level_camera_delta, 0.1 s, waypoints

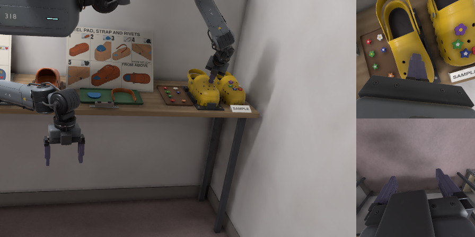R -287 673 1088, 0 100 0, -92 0 -38, 94. L 236 535 1747, -8 84 53, 95 23 -22, 0. Base. Camera 657, 5 40 91, 99 -14 0

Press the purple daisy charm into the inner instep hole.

R498499500 L493512500504501499500 B500500500
